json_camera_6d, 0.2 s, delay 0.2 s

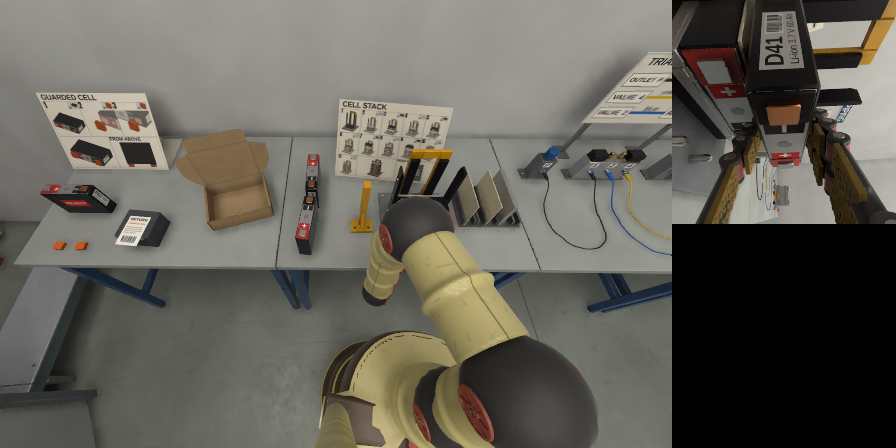R 292 11 889, 63 -69 37, -1 -48 -88, 44. Base. Camera 896, 0 -50 -86
{"arm": {"position": [0.292, 0.011, 0.889], "rotation": [-0.779, -0.543, 0.313, -0.015, -0.484, -0.875], "gripper": 0.044}, "base": [0.000, 0.000, 0.000]}

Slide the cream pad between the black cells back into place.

{"arm": {"position": [0.292, 0.010, 0.889], "rotation": [-0.779, -0.545, 0.310, -0.016, -0.477, -0.879], "gripper": 0.035}, "base": [0.000, 0.000, 0.000]}
